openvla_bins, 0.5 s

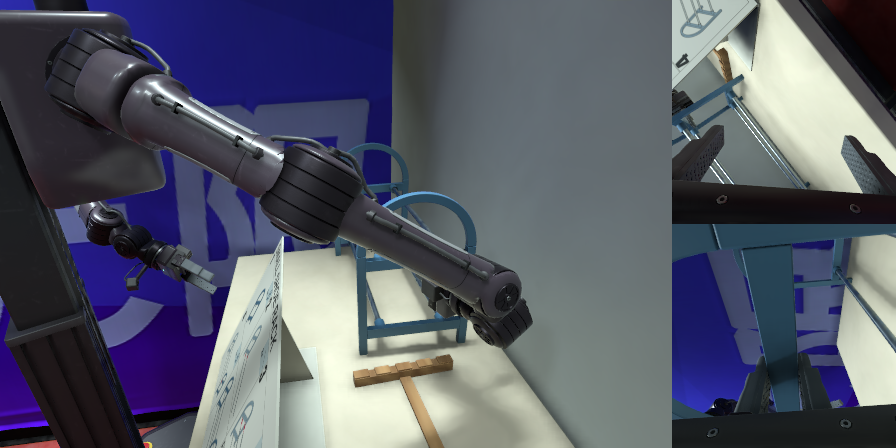R 153 68 726, -44 -35 82, 5 91 42, 23. L -306 143 900, 88 48 2, -23 40 89, 110. Base. Camera 579, -5 -91 -40

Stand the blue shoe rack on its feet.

129 128 128 129 128 127 97 128 128 128 128 128 128 255 128 128 128
